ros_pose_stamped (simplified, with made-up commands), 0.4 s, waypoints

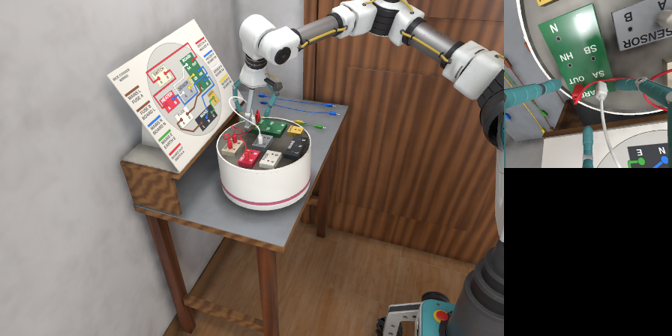R 739 -232 923, 20 -19 -96, 79 61 4, 84, tips 0 -48 200, 42 24 199, -42 24 200. Base. Camera 351 764 1553, 29 -73 -61, -94 -32 -7
pose: {position: {x: 0.7392, y: -0.2320, z: 0.9229}, orientation: {x: 0.438, y: 0.888, z: -0.042, w: 0.134}}
gripper: {position: 0.0835}
thumb: {thumb_x: 0.0000, thumb_y: -0.0481, thumb_z: 0.1998}
index: {index_x: 0.0419, index_y: 0.0244, index_z: 0.1994}
middle: {middle_x: -0.0416, middle_y: 0.0238, middle_z: 0.1996}
base: {forward: 0.0000, left: 0.0000, turn_left: 0.000}

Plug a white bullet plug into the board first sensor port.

pose: {position: {x: 0.7153, y: -0.2288, z: 0.9243}, orientation: {x: 0.438, y: 0.888, z: -0.042, w: 0.134}}
gripper: {position: 0.0836}
thumb: {thumb_x: 0.0000, thumb_y: -0.0476, thumb_z: 0.1998}
index: {index_x: 0.0415, index_y: 0.0240, index_z: 0.1994}
middle: {middle_x: -0.0415, middle_y: 0.0240, middle_z: 0.1996}
base: {forward: 0.0000, left: 0.0001, turn_left: 0.000}
